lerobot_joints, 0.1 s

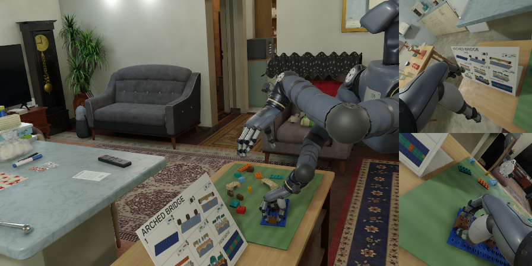R joints 29 21 -75 102 -7 -87 91, 459 -45 35, 6 1 -100, 96 -28 6, 26, tips 15 25 124, 24 66 126, 6 67 125, -10 42 56, -22 42 51. L joints 95 41 -81 118 61 -105 95, 531 162 395, 0 0 -100, -91 -42 0, 96, tips 15 12 123, 21 -106 124, 4 -106 125, -13 -107 122, -28 -104 102. Torso joints 728. Base. Camera 628 1285 792, 7 -96 -29, -100 -5 -6
{"right_j1.pos": 29.2, "right_j2.pos": 21.2, "right_j3.pos": -75.0, "right_j4.pos": 101.6, "right_j5.pos": -7.3, "right_j6.pos": -87.0, "right_j7.pos": 90.7, "right_grip.pos": 27, "right_thumb_x.pos": 15.0, "right_thumb_y.pos": 25.0, "right_thumb_z.pos": 124.3, "right_index_x.pos": 24.3, "right_index_y.pos": 65.9, "right_index_z.pos": 125.6, "right_middle_x.pos": 6.0, "right_middle_y.pos": 66.7, "right_middle_z.pos": 124.7, "right_ring_x.pos": -10.4, "right_ring_y.pos": 42.3, "right_ring_z.pos": 56.1, "right_little_x.pos": -22.0, "right_little_y.pos": 41.6, "right_little_z.pos": 50.8, "left_j1.pos": 94.8, "left_j2.pos": 40.9, "left_j3.pos": -81.3, "left_j4.pos": 118.2, "left_j5.pos": 60.8, "left_j6.pos": -104.6, "left_j7.pos": 95.5, "left_grip.pos": 100, "left_thumb_x.pos": 15.1, "left_thumb_y.pos": 12.0, "left_thumb_z.pos": 123.1, "left_index_x.pos": 21.1, "left_index_y.pos": -105.7, "left_index_z.pos": 124.2, "left_middle_x.pos": 4.0, "left_middle_y.pos": -106.2, "left_middle_z.pos": 125.3, "left_ring_x.pos": -12.5, "left_ring_y.pos": -106.9, "left_ring_z.pos": 121.5, "left_little_x.pos": -28.1, "left_little_y.pos": -104.4, "left_little_z.pos": 102.2, "t1.pos": 727.6, "forward.pos": 0.0, "left.pos": 0.0, "turn_left.pos": 0.0}

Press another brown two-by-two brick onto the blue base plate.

{"right_j1.pos": 29.2, "right_j2.pos": 21.2, "right_j3.pos": -75.1, "right_j4.pos": 101.5, "right_j5.pos": -7.3, "right_j6.pos": -87.0, "right_j7.pos": 90.7, "right_grip.pos": 30, "right_thumb_x.pos": 15.0, "right_thumb_y.pos": 22.4, "right_thumb_z.pos": 124.3, "right_index_x.pos": 24.3, "right_index_y.pos": 67.5, "right_index_z.pos": 125.7, "right_middle_x.pos": 6.0, "right_middle_y.pos": 68.3, "right_middle_z.pos": 124.6, "right_ring_x.pos": -10.7, "right_ring_y.pos": 42.5, "right_ring_z.pos": 56.0, "right_little_x.pos": -21.2, "right_little_y.pos": 40.8, "right_little_z.pos": 51.2, "left_j1.pos": 94.8, "left_j2.pos": 40.9, "left_j3.pos": -81.2, "left_j4.pos": 118.2, "left_j5.pos": 60.8, "left_j6.pos": -104.7, "left_j7.pos": 95.5, "left_grip.pos": 100, "left_thumb_x.pos": 15.0, "left_thumb_y.pos": 12.0, "left_thumb_z.pos": 123.1, "left_index_x.pos": 21.1, "left_index_y.pos": -105.6, "left_index_z.pos": 124.2, "left_middle_x.pos": 4.0, "left_middle_y.pos": -106.2, "left_middle_z.pos": 125.3, "left_ring_x.pos": -12.6, "left_ring_y.pos": -106.9, "left_ring_z.pos": 121.5, "left_little_x.pos": -28.1, "left_little_y.pos": -104.4, "left_little_z.pos": 102.2, "t1.pos": 727.8, "forward.pos": 0.2, "left.pos": 0.0, "turn_left.pos": 0.0}
